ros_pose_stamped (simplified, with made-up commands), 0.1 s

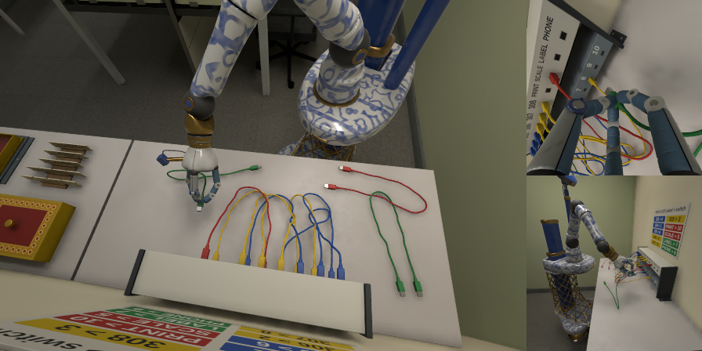R 635 -126 950, 64 29 -71, -64 -30 -71, 5, tips 0 -5 144, 13 5 145, -12 5 145. Base. Camera 706 168 1566, -32 -28 -90, -56 83 -5
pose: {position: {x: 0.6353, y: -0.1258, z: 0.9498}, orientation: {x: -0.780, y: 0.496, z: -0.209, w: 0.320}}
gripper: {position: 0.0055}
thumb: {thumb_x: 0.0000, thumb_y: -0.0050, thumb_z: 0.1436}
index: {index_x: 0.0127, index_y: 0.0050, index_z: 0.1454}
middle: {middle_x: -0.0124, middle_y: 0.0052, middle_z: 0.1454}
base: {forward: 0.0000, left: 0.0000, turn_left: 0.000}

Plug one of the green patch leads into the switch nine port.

pose: {position: {x: 0.6629, y: -0.1141, z: 0.9262}, orientation: {x: -0.769, y: 0.497, z: -0.220, w: 0.337}}
gripper: {position: 0.0000}
thumb: {thumb_x: 0.0000, thumb_y: 0.0004, thumb_z: 0.1405}
index: {index_x: -0.0077, index_y: -0.0020, index_z: 0.1334}
middle: {middle_x: 0.0086, middle_y: -0.0008, middle_z: 0.1334}
